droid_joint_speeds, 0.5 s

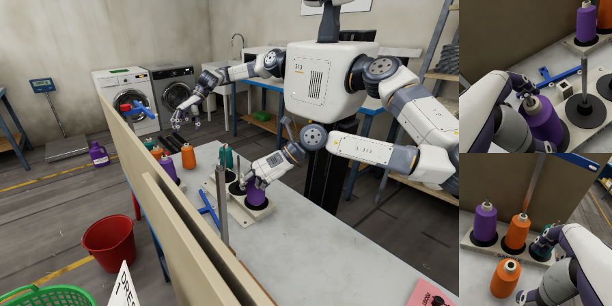R joints 33 72 -36 129 -135 62 -110, 516 -277 167, 19 27 -94, 97 -20 14, 65, tips 15 8 125, 23 86 126, 6 90 125, -10 40 65, -21 39 59. L joints 46 58 -62 128 41 -54 65, 479 120 103, 2 -37 -93, -97 20 -10, 73, tips 15 -3 125, 24 -91 126, 7 -91 126, -10 -41 59, -22 -41 54. Torso joints 657. Camera 858 555 535, -48 -73 -49, -82 57 -4

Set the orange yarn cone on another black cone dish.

[-0.03, -0.19, -0.10, -0.16, -0.14, -0.05, -0.02, 0.24, 0.000, -0.016, -0.002, 0.001, 0.008, 0.000, 0.000, 0.003, 0.000, 0.000, 0.000, 0.002, 0.000, 0.000, 0.003, 0.13, 0.13, 0.10, 0.07, 0.26, -0.08, -0.05, 0.24, 0.000, -0.005, 0.000, 0.000, 0.000, 0.000, 0.000, 0.000, 0.000, 0.000, 0.000, 0.005, -0.001, 0.000, 0.003, 0.000]
